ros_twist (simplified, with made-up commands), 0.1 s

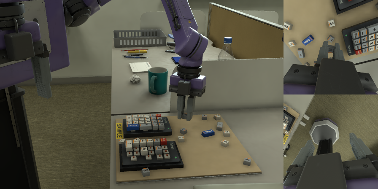R 386 -174 271, 0 0 -100, 0 -100 0, 94. L 472 287 67, 1 -7 -100, -99 -17 0, 17. Base. Camera 794 -404 466, -52 75 -40, 82 57 -1

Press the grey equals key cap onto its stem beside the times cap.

right_twist: {linear: {x: 0.000, y: 0.000, z: 0.000}, angular: {x: 0.00, y: 0.00, z: 0.00}}
right_gripper: {position: 0.094}
left_twist: {linear: {x: 0.024, y: -0.127, z: -0.001}, angular: {x: 0.01, y: 0.00, z: 1.90}}
left_gripper: {position: 0.015}
cmd_vel: {linear: {x: 0.000, y: 0.000}, angular: {z: 0.00}}
